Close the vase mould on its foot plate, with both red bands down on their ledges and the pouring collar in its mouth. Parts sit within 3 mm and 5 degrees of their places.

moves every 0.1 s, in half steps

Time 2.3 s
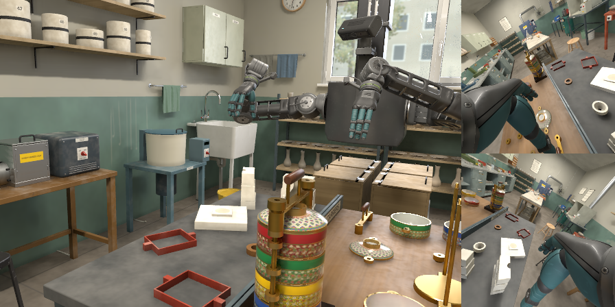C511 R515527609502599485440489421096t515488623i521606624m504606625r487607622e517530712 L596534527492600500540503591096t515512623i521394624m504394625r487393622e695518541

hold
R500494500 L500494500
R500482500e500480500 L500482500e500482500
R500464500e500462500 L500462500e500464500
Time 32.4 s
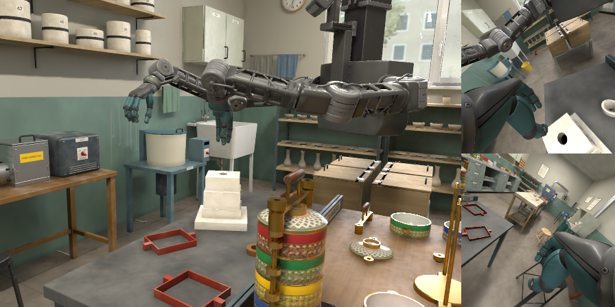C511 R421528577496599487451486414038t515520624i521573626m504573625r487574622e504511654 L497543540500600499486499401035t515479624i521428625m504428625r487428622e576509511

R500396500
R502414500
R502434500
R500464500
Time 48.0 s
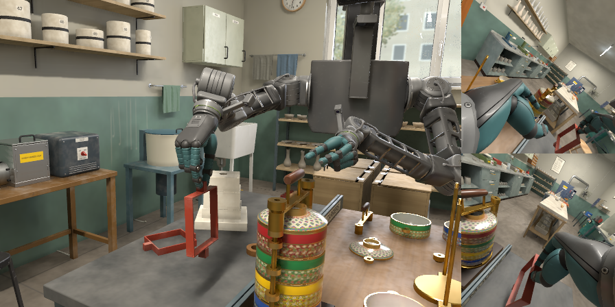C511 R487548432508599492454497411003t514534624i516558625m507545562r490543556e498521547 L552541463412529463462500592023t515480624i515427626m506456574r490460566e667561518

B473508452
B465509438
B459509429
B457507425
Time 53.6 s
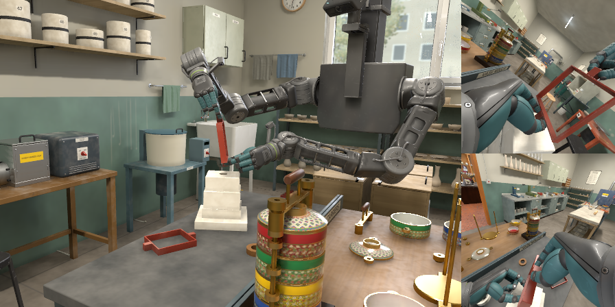C511 R493522533542590495495497400003t515534624i516558625m507545562r490543556e503522632 L501560532405531502503501600006t515469625i515439626m506457574r490460566e634560543

Lt500495500i501507500
Lt500498499i500504499
Lt501493498i501508497m500500498r500500498
Lt501488496i502512495m500500497r500500497
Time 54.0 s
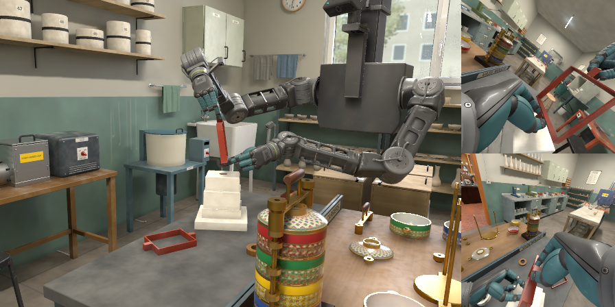C511 R493522533542590495495497400003t515534624i516558625m507545562r490543556e503522632 L501559532405531502503501600003t515468625i516442626m506456574r490460566e634560543

Lt501486495i502513495m500500497
Lt501485495i502513495m500500497r500500497
Lm500500497r500500497
Lt501486496m500500497
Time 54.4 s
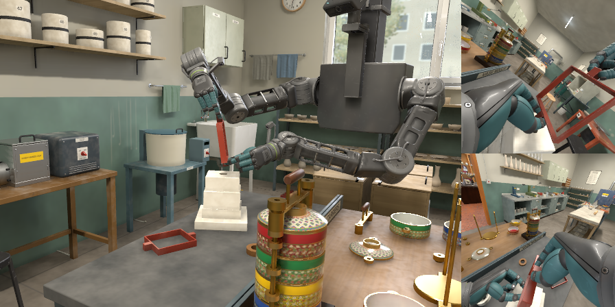C511 R493522533542590495495497400003t515534624i516558625m507545562r490543556e503522632 L501560532405531502503501600002t515467624i516443626m506456570r490460562e634560543

R492504501500500498500 L504498500499500494500i502514495m500500497r500500497
R480510502499500492500 L512496499498500482500e498486482
R468518503499500490500 L518494498500500472500m500500497r500499497
R460524501 L516494499499500468500
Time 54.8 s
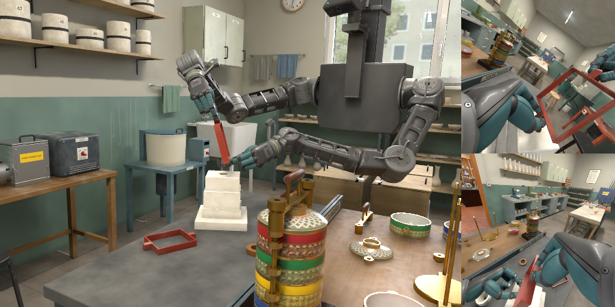C511 R489524533546589495494497400003t515534624i516558625m507545562r490543556e503522631 L503559532409540502503501600002t515466624i516443626m506456567r490459559e634558541

R460532501 L514494501499500468500
R462536503500500502500 L512494503497502470500m500500497r500499498
R466542503501500506500 L512496501497502470500e485472483
R470546501501500510500 L510496499498500472500e482462473
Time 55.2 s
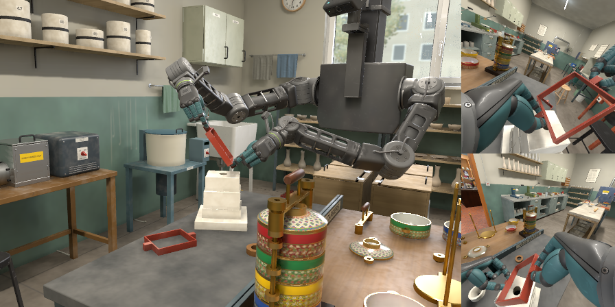C511 R482531533546589495494497400003t515534624i516558625m507545562r490543556e504522630 L506560533419559502504501600002t514466624i516443626m506456564r490458557e632554539

R474550500501500512500 L510496499498500474500e480460476
R478554502501500512500 L510498499500500474500e483468485
R484556501501500510500 L512498501500500474500e483470489
R488562501501500508500 L512500501500500472500e481462486
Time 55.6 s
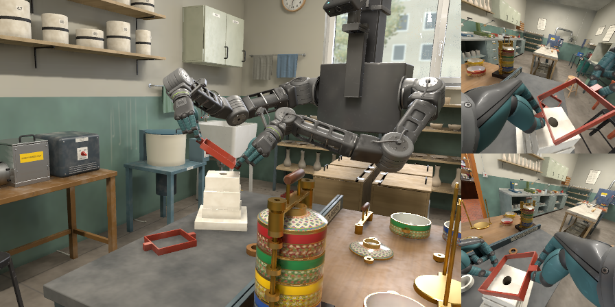C511 R477541534539592495495497400003t515534624i516558625m507545562r490543556e504525631 L509560532432573501503501600002t514466624i516443626m506456563r490458556e628547535

R494562499 L512500499497500470500e478454482
R498564500 L512500499497500470500e476446482
R504564500500500496500 L514502501499500468500t503486496m500499499r500499499e477446484
R512564499499500492500 L516502499499500468500e479446486
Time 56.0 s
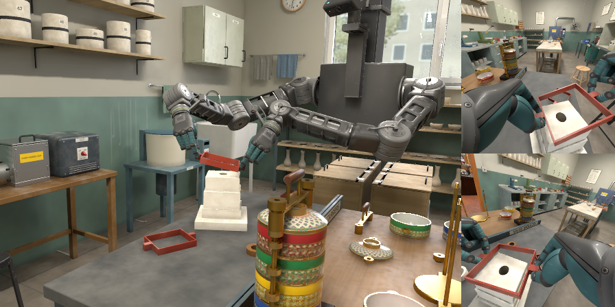C511 R476554534538592495495497400003t515534624i516558625m507545562r490543556e505530632 L512561532448585500504502600002t514466624i516443626m506456563r490458556e624537531

R514550499499500492500 L516502499500500474500e483460491
R508524499
L502500500
R498498500
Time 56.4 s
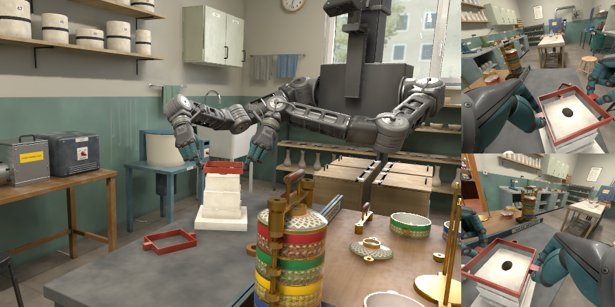C511 R478561533541591495495497400003t515534624i516558625m507545562r490543556e507533633 L515561532458591500504501600002t515466624i516443626m506455563r490457555e621532530

hold
hold
hold
R498504500 L498504498500502500500e502494496
R496510500502502500500 L498510496e501490494
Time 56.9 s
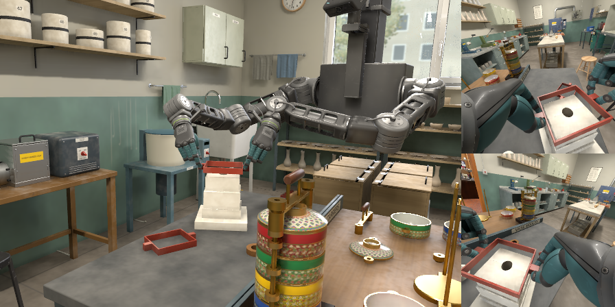C511 R478561533541591495495497400003t515534624i516558625m507545562r490543556e507533633 L515562532458591501504501600002t515466624i516443626m506455563r490457555e621532530

R498518500 L498516496502502500500e501492494
R498524500500502500500 L500524498e501494494
R500538500 L500536500e501494494
R500548500 L500546500e501492494
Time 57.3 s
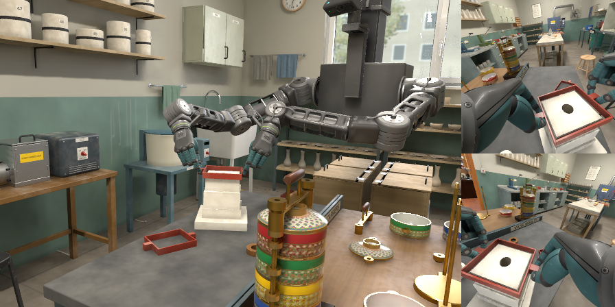C511 R478566533541591495493497400003t515534624i516558625m507545562r490543556e507535633 L514567532459591502505500600002t515466624i516443626m506455563r490457555e622530529

R500556500 L500554500e500492496
R500558500 L500558500e500494498
R500560500 L500558500e496506504
R500560500 L500558500e501518508
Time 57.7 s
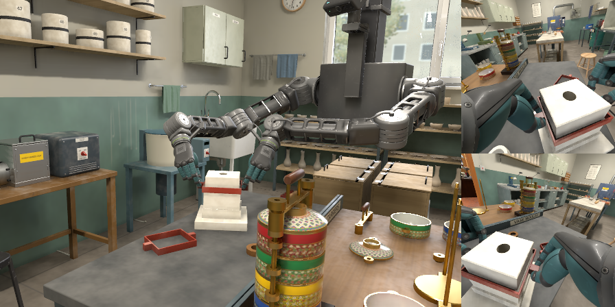C511 R478578533542591495493497400003t515534624i516558625m507545562r490543556e509538632 L514578532459591502505500600002t515466624i516443626m506455563r490457555e622530529

R500554500 L500552500e501520510
R500546500 L500544500
R500534500 L500534500498500500500
R498524500 L498524500
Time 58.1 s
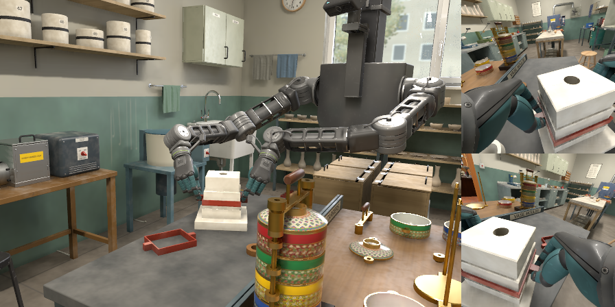C511 R478587533542591495493497400003t515534624i516558625m507545562r490543556e511541631 L514588532459591501505501600002t515466624i516443626m506455563r490457555e622533531

R498512500 L498512500
Rt502513496i502489497
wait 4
Lt503486495i502513495
hold
hold
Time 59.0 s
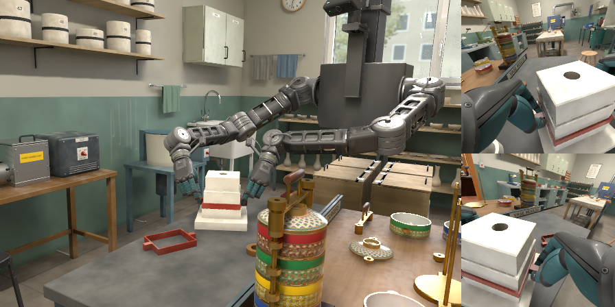C511 R477589533541591495493497400002t515534624i516558626m507545562r490543556e512541630 L514590532459591501505501600002t515466624i516443626m506455563r490457555e622534531

Rt501506498i501494498 L498496498t502493498i501507498
R500498500t499500500i500499500 Lt500500501i500500501
Rt500498500i500502500 Lt500502500i500498500
R500494500t500496500i499504500 L500496500t500504500i500496500
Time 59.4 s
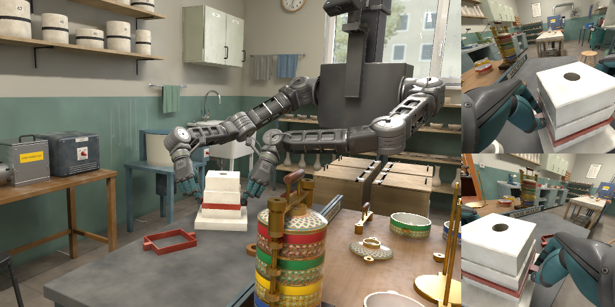C511 R478588533541591495493497400005t515532624i516560626m507545562r490543556e512541630 L514589532459591501505501600005t514468625i516441626m507455562r490457555e622534531

R494480501t500490500i499511499m500500502r500499502 L504484500t500510499i499489498m500500502r500501503
R486458501t500487500i499515499m500499507r500499505 L510470501t500514499i499483498m500503504r500502506
R478430502t500491500i499511500m500499505r500499505 L516450499t500509500i499487499m500500506r500502508
R476410502i500505500m500500506r500499505 L520436498i500494500m500500506r500502506e516474471
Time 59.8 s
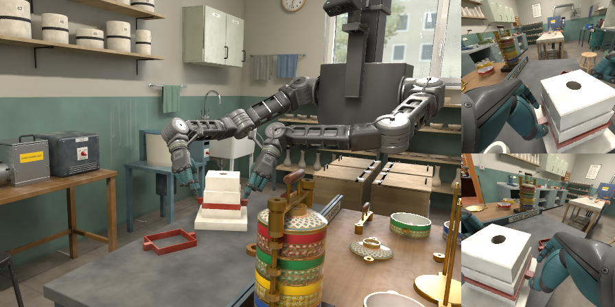C511 R475579534541591495493497400023t515521624i515574625m507544568r490542561e510538630 L516582532458591501505501600024t514480624i515425625m507456567r490459562e623532529

R482398502m499500506r500499505 L520422498i500500501m500500506r500501505e512466471
R490396501i500499500r500499504 L514416499m500500505e510464475
R498408500m500499504r500499503 L508414501m500500504e501464484
R500428502 L502418502i500501500e499464488
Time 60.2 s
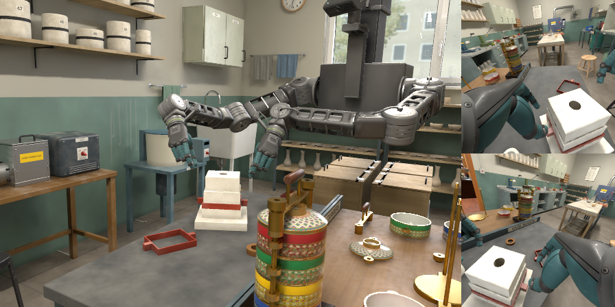C511 R473559534541591495493497400023t515520624i515574625m506543574r490540566e507531631 L519565531458591501505501600024t514480624i515426625m507456573r490460566e625525524

R500458500m500500501 L500430502
R500484500 L500446500
L500470500
hold
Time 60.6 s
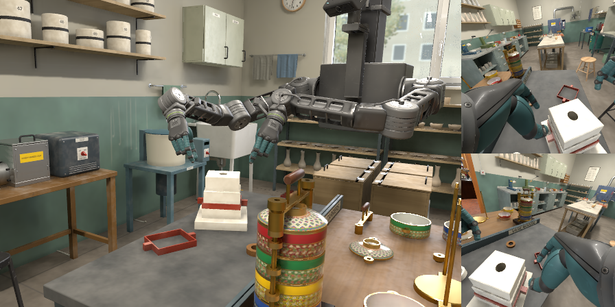C511 R473556534541591495493497400023t515520624i515573625m506543574r490540566e506529630 L519555531459591501505501600024t514480624i515426625m507456574r490460566e624521523

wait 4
L500502500
hold
L502502500
hold
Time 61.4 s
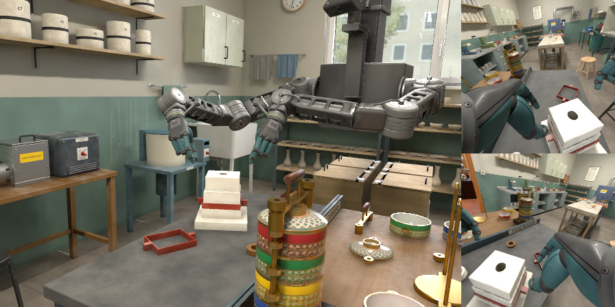C511 R473556534541591495493497400023t515520624i515573625m506543574r490540566e506529630 L519556531459591501505501600024t514480624i515426625m507456574r490460566e624521523

hold
hold
B503500496
B512501483
B525504464
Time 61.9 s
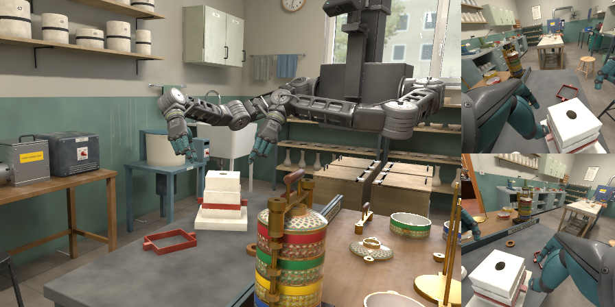C511 R471556536541591494492498400023t515520624i515573625m506543574r490540566e505529631 L517556532459591502507501600024t514480624i515426625m507456574r490460566e622521522

B536506446
B543508436
B544510434
B540512439
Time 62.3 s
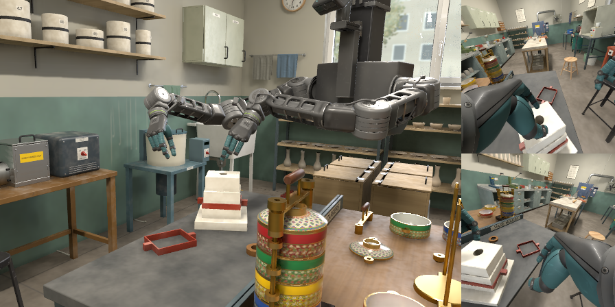C511 R450556549540591488476497403023t515520624i515573625m506543574r490540566e500529638 L495556538459591508523501597024t514480624i515426625m507456574r490460566e597521511

B532511450
B520507468
B508503487
L502502504
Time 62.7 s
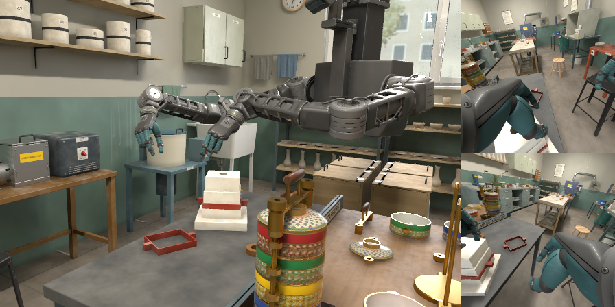C511 R439555558538591483466497406023t515520624i515573625m506543574r490540566e498529642 L482556543460591512533501595024t514480624i515426625m507456574r490460566e582521505

hold
hold
hold
hold
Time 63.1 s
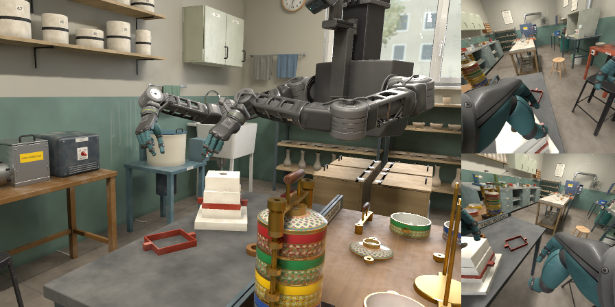C511 R440556558538591484466497406023t515520624i515573625m506543574r490540566e498529642 L483556543460591512532501595024t514480624i515426625m507456574r490460566e582521506

hold
L499478492498508496500t500499500i500501500
L497460484497516494500t501494499i501505499m500500499
L493458470495526490500t500496500i500504500m500500501
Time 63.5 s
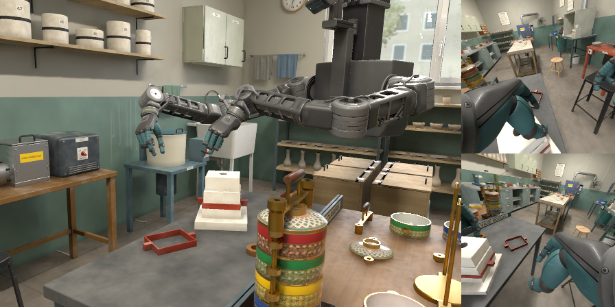C511 R440556558538591484466497406023t515520624i515573625m506543574r490540566e498529642 L483552542463592513537501593022t515479624i515428625m507456574r490460566e583519504

L493478462493532487500t501496500i501504500m499500500
L493492460491536485500t500500501i500500501m500500501
L493500462491536487500t500496499i500504499m500500499
L493506462491536487500t500501500i499500500m500500501
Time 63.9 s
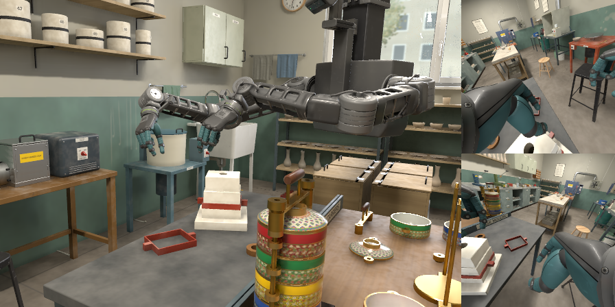C511 R440556558538591484466497406023t515520624i515573625m506543574r490540566e498529642 L482549534475596515558502581017t515475624i516431625m506456574r490460566e585515499

L495510462491536487500t500501500e514486479
L495512464489536489500m500500501
L493512464487536489500
L493514466487536489500
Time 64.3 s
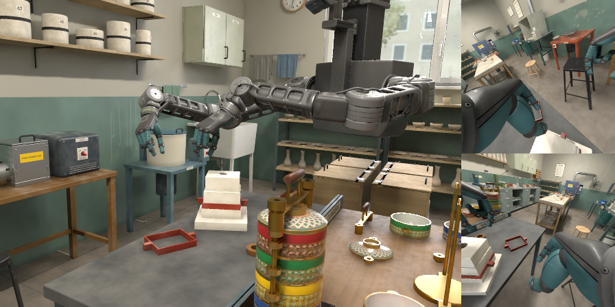C511 R440556558538591484466497406023t515520624i515573625m506543574r490540566e498529641 L482552527487598513577502564018t515476624i515430625m506456575r490460566e588513496

L493514468487536491500
L495516468485536493500
L497516468485536493500
L495516466485536493500
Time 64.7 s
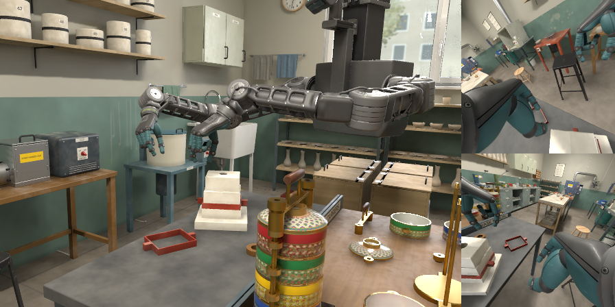C511 R440556558538591484466497406023t515520624i515573625m506543574r490540566e498529641 L481555520495600505590502543018t515476624i515430625m506456575r490460566e590513494

L495516468485536493500
L495518468484536495500e509494491
L497518468484538497500
L497518468484536497500
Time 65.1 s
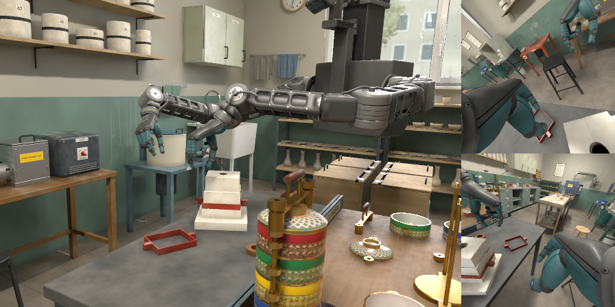C511 R440556558538591484466497406023t515520624i515573625m506543574r490540566e498529642 L480558513499600495598502518018t515476624i515430625m506456575r490460566e591512492

L497518470484536497500
L496522472482536500500
L498524472482536502500
L500528474484536501500
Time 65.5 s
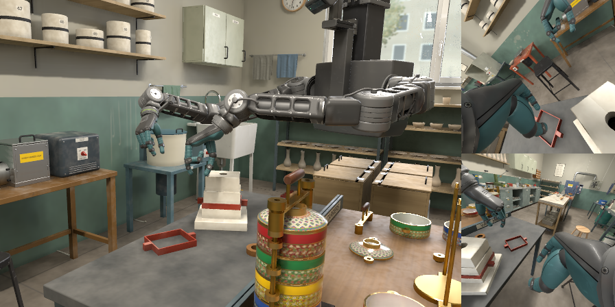C511 R440556558538591484466497406023t515520624i515573625m506543574r490540566e498529642 L479563507497599484600502493018t515476624i515430625m506456575r490460566e592514491

L500528476484536503500
L498528478484536503500
L500530480484536505500
L500534482484538505500
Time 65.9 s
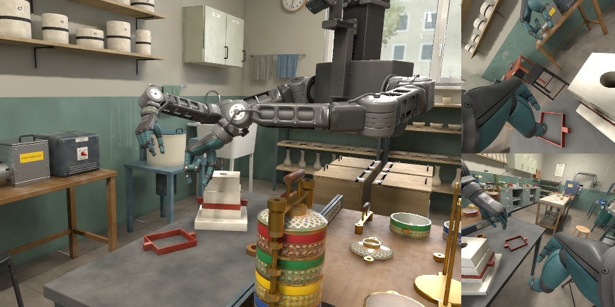C511 R440556558538591484466497406023t515520624i515573625m506543574r490540566e498529642 L479568502489596475595502468018t515476624i515430625m506456575r490460566e594517490

L501536484485538507500
L501536488485536507500e512514495
L501536490487536509500
L503536490487536509500
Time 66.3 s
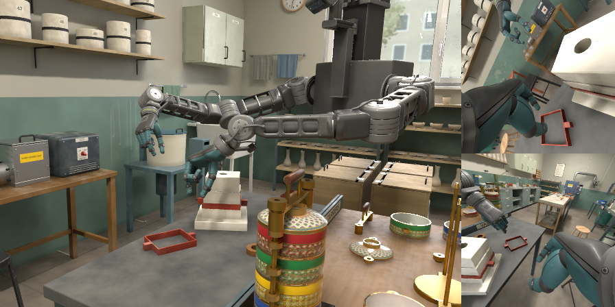C511 R440556558538591484466497406023t515520624i515573625m506543574r490540566e498529642 L479575499477592469583503445018t515476624i515430625m506456575r490460566e597521489

L503540492487536509500
L504540496487536511500
L502544498489536511500
L504554498491534511500
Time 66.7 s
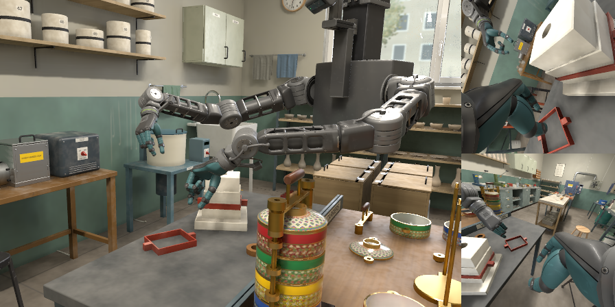C511 R440556558538591484466497406023t515520624i515573625m506543574r490540566e498529642 L479583498463587469567502426018t515476624i515430625m506456575r490460566e599527489

L502564500491530511500
L502564500495518506500
L500554500
L500532500
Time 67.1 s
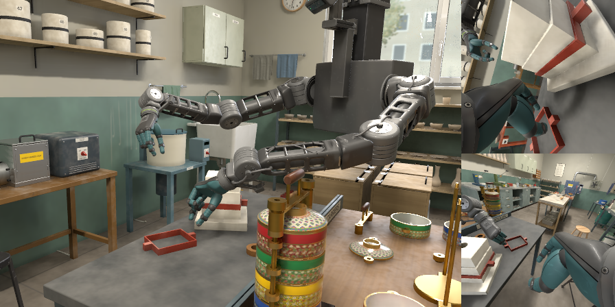C511 R440556558538591484466498406023t515520624i515573625m506543574r490540566e498529642 L479595498454584472556502417018t515476624i515430625m506456575r490460566e599535493

hold
hold
hold
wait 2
L500498500
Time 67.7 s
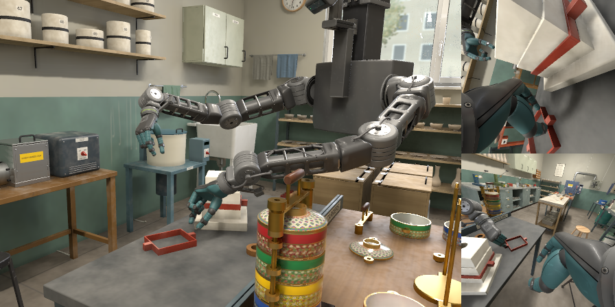C511 R440556558538591484466497406023t515520624i515573625m506543574r490540566e498529642 L479597498454584471556502417018t515476624i515430625m506456575r490460566e599536494

hold
hold
hold
L498512498t500496499i500503499m500500499
L496526496t501492499i501507499m500500498r500500499
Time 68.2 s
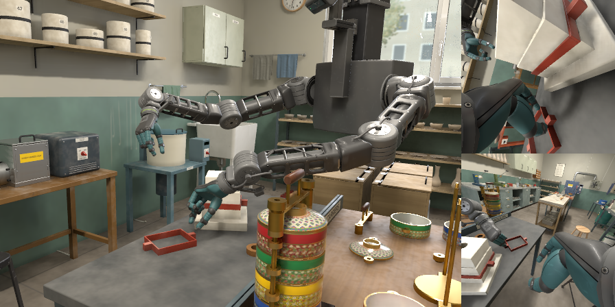C511 R440556558538591484466497406023t515520624i515573625m506543574r490540566e498529642 L479597498454584471556502417017t515476624i515431625m506456574r490460566e598536494

L494534497500500502500t500497500i500502500m500500499r500500501
L494532497t501495499i501505499m500500499r500500499
L495526494t499503501i499498501m500500501r500500501
L496520496
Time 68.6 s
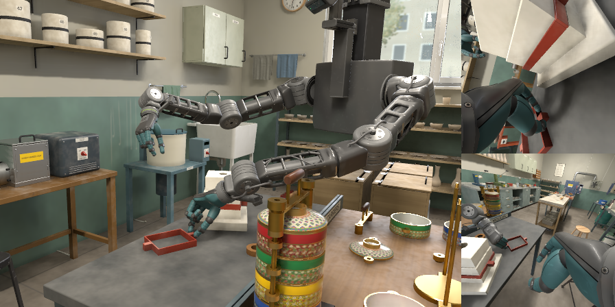C511 R440556558538591484466498406023t515520624i515573625m506543574r490540566e498529642 L478603497454584471556503417009t516470624i516436625m507456573r490460565e596539498

L498512498i499497501
hold
L500500500
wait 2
L500498500t500493500i500506500
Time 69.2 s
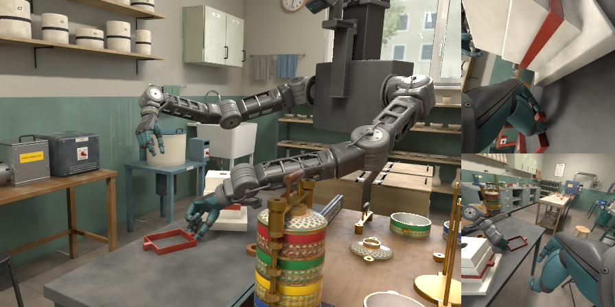C511 R440556558538591484466497406023t515520624i515573625m506543574r490540566e498529642 L477605496454584471556503417014t515473625i515433626m507457574r490460566e596539499

hold
Lt500493500i500506500
Lt500494500i501507500
Lt500499500i501506500
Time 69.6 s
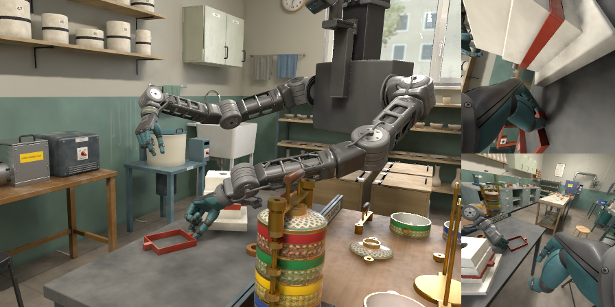C511 R440556558538591484466497406023t515520624i515573625m506543574r490540566e498529641 L477605496454584471556503417003t515466625i515440626m507456574r490460566e596539499

Lt500498499i500503499
Lt501493498i501506498r500500499
L500500500t501487496i501509496m500500497r500500497
Lt501485495i502513495
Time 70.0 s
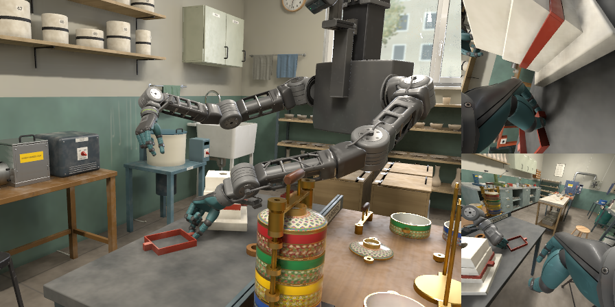C511 R440556558538591484466497406023t515520624i515573625m506543574r490540566e498529642 L477605496454584471556503417002t515465625i516441626m507456573r490460564e596539499

Lm500500497r500500497
Lm500500497r500500497
Lm500500497
Lm500500497r500500497
L498486498
L494462497t501487496m500500497r500499497e499476484
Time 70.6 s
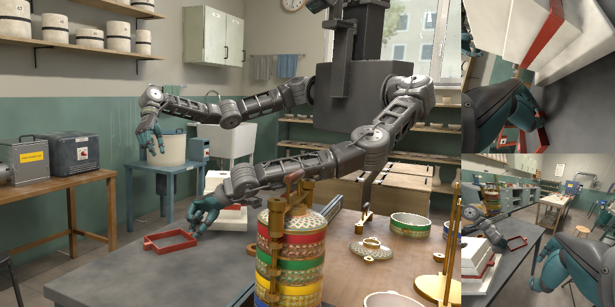C511 R440556558538591484466497406023t515520624i515573625m506543574r490540566e498529641 L477604497454584471556503417001t515465624i516441625m507456568r490460560e596539499

L489432491
L483410485
L476396482m500500497r500499498
L470392482
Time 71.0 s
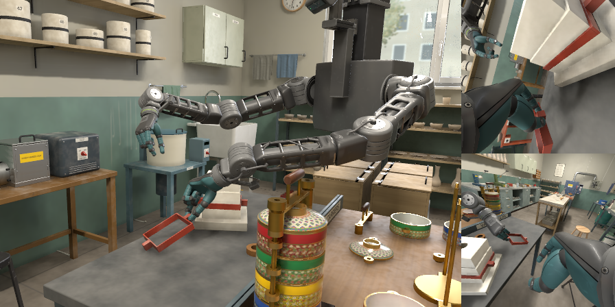C511 R440556558538591484466497406023t515520624i515573625m506543574r490540566e498529641 L474588494454584471556503417001t515465624i516441625m507456565r490459557e595531495

L468394479
L466396475500502500500m500499499r500499499
R509494493500498496500 L468394477500508500500
R524484480497496490500 L472390482500516500500
